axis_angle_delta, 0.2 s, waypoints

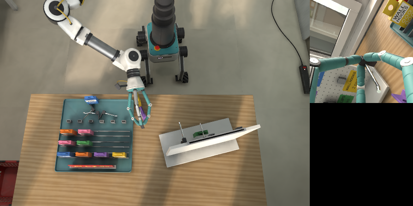R 773 -200 143, 97 7 -24, -25 9 -96, 8, tips 0 -7 198, 11 5 199, -11 5 199. Base. Camera 997 -164 1139, -30 3 -95, 10 99 0

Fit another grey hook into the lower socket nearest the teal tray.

position: 5.2 11.5 3.0; rotation: 0.37 -0.74 0.56 12.0; gripper: 0.0; thumb: 0.0 0.7 -0.2; index: -2.1 -0.5 -0.8; middle: 2.1 -0.6 -0.8
base: 0.0 -0.1 0.0
